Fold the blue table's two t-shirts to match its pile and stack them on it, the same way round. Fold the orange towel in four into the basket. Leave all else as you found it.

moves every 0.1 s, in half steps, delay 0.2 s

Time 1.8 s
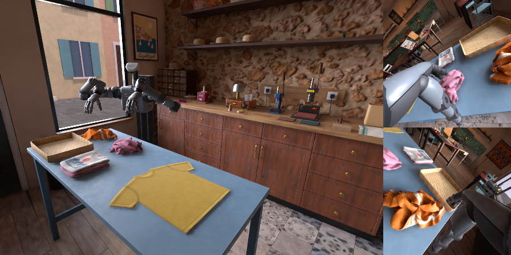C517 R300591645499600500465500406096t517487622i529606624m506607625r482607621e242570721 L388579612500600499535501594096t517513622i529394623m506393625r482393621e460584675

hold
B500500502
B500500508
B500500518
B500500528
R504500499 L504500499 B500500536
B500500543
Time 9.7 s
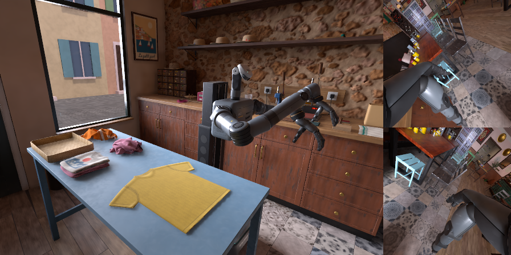C517 R648591480499600500574500433096t517487622i529606624m506607625r482607621e556570454 L712579550500600499426501567096t517513622i529394623m506393625r482393621e680584640

B524500500
B520500500
B515500500
B511500500
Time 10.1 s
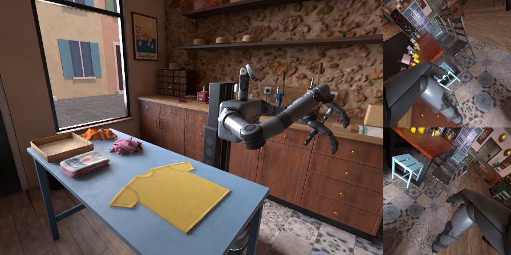C517 R656591474499600500574500433096t517487622i529606624m506607625r482607621e565570447 L720579543500600499426501567096t517513622i529394623m506393625r482393621e688584633

B507500500
hold
B500500496
B500500490
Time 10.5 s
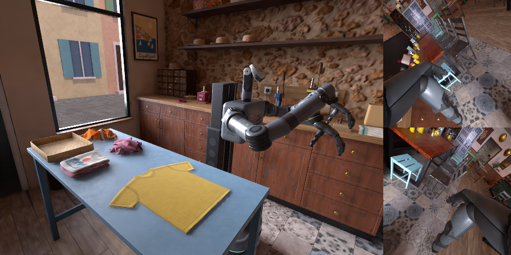C517 R659591471499600500574500433096t517487622i529606624m506607625r482607621e567570445 L723579540500600499426501567096t517513622i529394623m506393625r482393621e690584631

B500500482
B500500474
R498500497 L499500496 B500500467
B500500462
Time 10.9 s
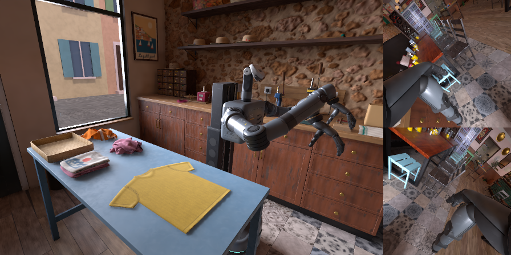C517 R654591467499600499571500430096t517487622i529606624m506607625r482607621e561570445 L721579534500600499429501570096t517513622i529394623m506393625r482393621e693584625

R497500500 B500500456
B500500450
L499500498 B500500445
B500500440
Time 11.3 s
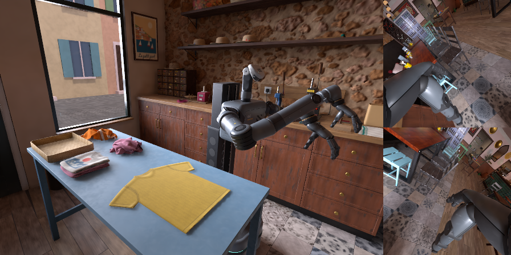C517 R642591459499600500563500422096t517487622i529606624m506607625r482607621e544570448 L716579517500600499437501578096t517513622i529394623m506393625r482393621e699584609

B500500435
R497500500 B500500430
B500500427
B500500423
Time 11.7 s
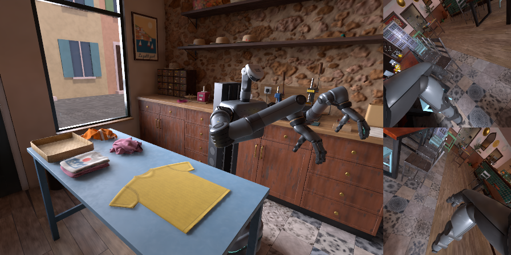C517 R620591448499600500547500412096t517487622i529606624m506607625r482607621e521570456 L703579491500600499453501588096t517513622i529394623m506393625r482393621e704584584

B500500420
B500500418
L498500499 B500500417
B500500416
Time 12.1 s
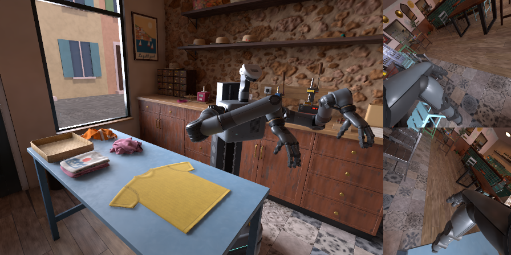C517 R589591441499600500525500403096t517487622i529606624m506607625r482607621e495570472 L681579463500600499475501597096t517513622i529394623m506393625r482393621e703584552

B500500415
L500498502 B500500416
B500500416
B500500418
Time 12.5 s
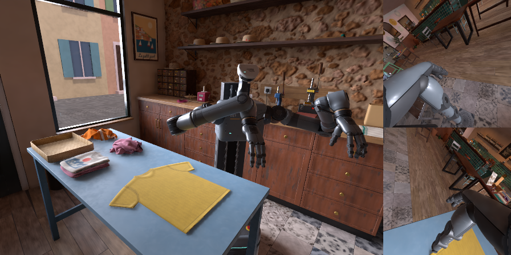C517 R555591441499600500500500400096t517487622i529606624m506607625r482607621e472570495 L649579440500600499500501600096t517513622i529394623m506393625r482393621e694584520

B500500420
B500500424
B500500427
B500500430
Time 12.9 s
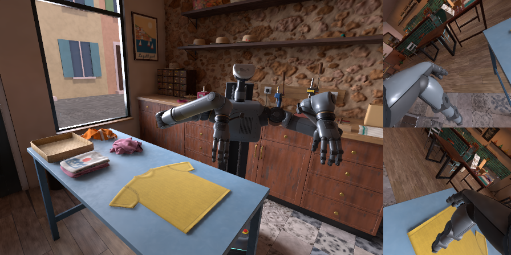C517 R524591450499600500476500403096t517487622i529606624m506607625r482607621e456570522 L615579425500600499524501597096t517513622i529394623m506393625r482393621e678584493

B500500435
B500500440
B500500445
L503500501 B500500451
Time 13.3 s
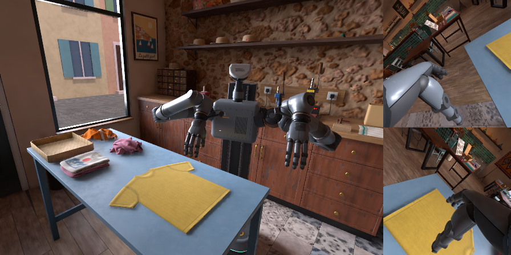C517 R497591464500600500454500411096t517487622i529606624m506607625r482607621e449570547 L580579420500600499546501589096t517513622i529394623m506393625r482393621e660584474

B500500457
R502498499 L502500499 B500500463
B500500469
R502500499 L502500499 B500500477
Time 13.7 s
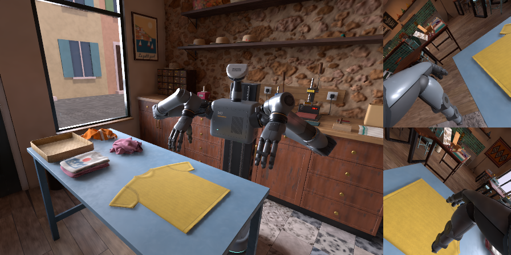C517 R484591476500600500442500418096t517487622i529606624m506607625r482607621e447570564 L560579421500600499558501582096t517513622i529394623m506393625r482393621e646584463

B500500484
R502500499 L504500500 B500500491
hold
hold
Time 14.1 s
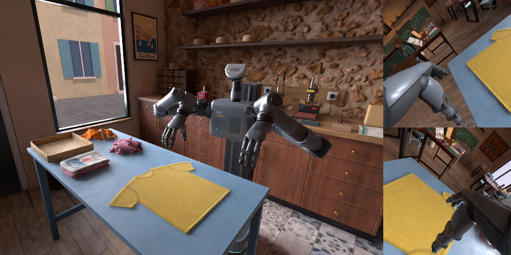C517 R479591481500600501438500422096t517487622i529606624m506607625r482607621e446570571 L552579422500600499562501578096t517513622i529394623m506393625r482393621e640584459

B500500500
E491504
E475512
E463517
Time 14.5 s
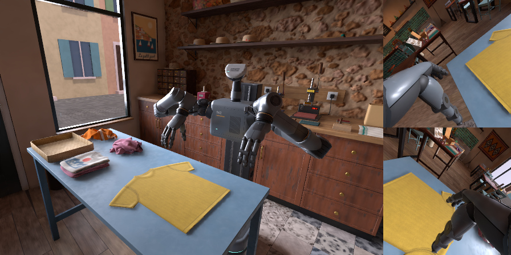C517 R479591481500600501438500422096t517487622i529606624m506607625r482607621e446570571 L552579421499600499562501578096t517513622i529394623m506393625r482393621e640584459

E467515
hold
hold
hold
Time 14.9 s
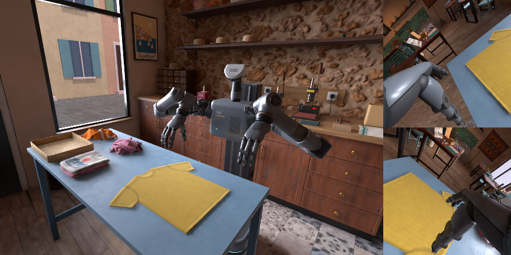C517 R479591481499600501438500422096t517487622i529606624m506607625r482607621e446570571 L552579421499600499562501578096t517513622i529394623m506393625r482393621e640584459

hold
hold
hold
R504504512t500501500i500499500m500499500r500499500 L494508512t500499500i500501500m500501500r500501500
R507510525t500506502i499494501m500493500r501493500 L487516523t500494502i499506501m500507500r501507500
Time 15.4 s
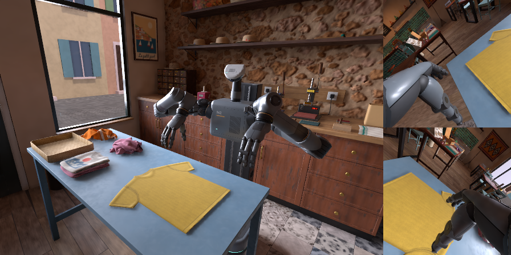C517 R479591481499600501438500422096t517487622i529606624m506607625r482607621e446570571 L552579421499600499562501578096t517513622i529394623m506393625r482393621e640584459

R511516540t500511502i499489501m500488500r501488500 L480526536t500489502i499511501m500512500r501512500
R516520549t500514501i499486501m500488500r501489500 L474536548t500486501i499514501m500512500r501512500
R517524550t500513500i499488500m500488500r501489500 L473540549t500487500i499512500m500512500r501512500
R516528549t500509499i499489500m500488500r501488500 L473542547t500491499i499511500m500512500r501512500
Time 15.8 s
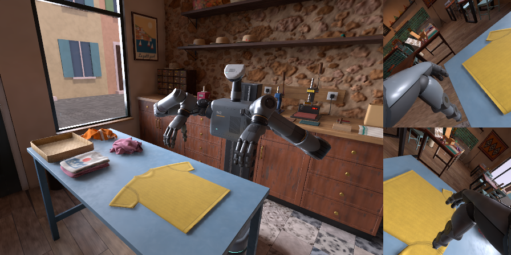C517 R481595489500600500438500422081t517498624i528594625m506596625r483596621e445571577 L548585429499600499562501578081t517502624i528406625m506404625r483404621e640586460

R516530549t500510500i499489500m500488500r501489500 L476546544t500490500i499511500m500512500r501512500
R516534546t500513500i499488500m500488500r501488500 L478548543t500487500i499512500m500512500r501512500
R515536544t500505500i500499500m500499500r501494500 L478550543t500495500i500501500m500501500r500505500
R513538543t501515498i500494499m500497499r500495500 L478552540t501485498i500506499m500503499r500504500
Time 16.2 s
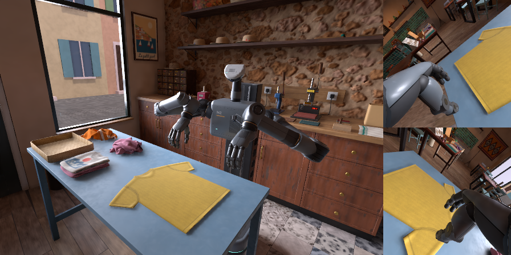C517 R485601499499600500438500422053t517511624i527580625m506581625r484582621e445572586 L542595439500600499562501578053t517489624i527420625m506419625r484419621e639590461

R513542539500502500500t500501500i500497500m500496500r500497500 L480554536t500499500i500503500m500504500r500503500
R512544534t500502500m500495500r500497500 L482556532500502500500t500498500m500505500e492532509
R512548531i500500501m500499500 L485558530t499501500m500500501r500502500e479572522
R509550528t500512498i499493499m500498499 L487560528t500486498i499507499m500502499e474586531
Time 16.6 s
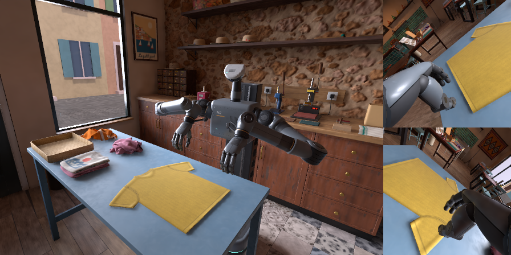C517 R488612509499600500437500422042t517518623i526576625m506577624r485576621e445574595 L537608447500600499563501578041t517482623i526424625m506423624r485424621e638595462

R507552525t499500500i500499500m500498500 L487562526t499500500i500501500m500502500e488560530
R506554521e508520519 L489564521t500503501i500499500
R506556513t500494501e508534514 L492566519t500507501
R503556508502500499500e507536512 L494564515
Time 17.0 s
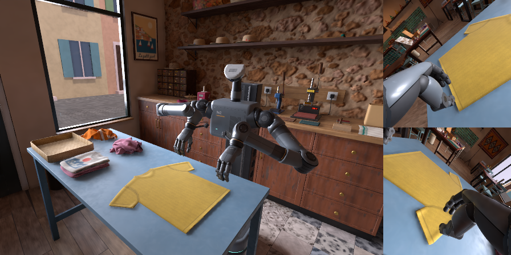C517 R489622514500600500437500422037t517521623i526574625m506575624r485576621e446577600 L535620452500600499563501578036t517478623i526427625m506425624r485424621e635609468

R502546506 L496552511
R501532504 L498536507
R500516503 L498518504
hold
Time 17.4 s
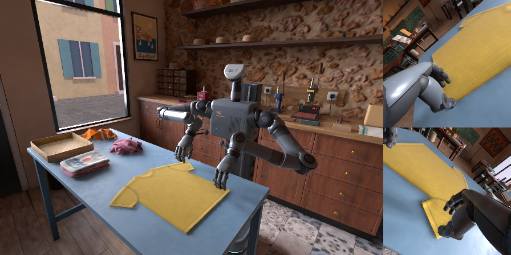C517 R490632515500600501437501422040t517518624i526575625m506575624r485576621e447582603 L534632455500600499563501578040t517481624i526425625m506425625r485424621e637612471

hold
R500500500
L502500499
hold
R500502500 L500502500
R500508500 L499506498
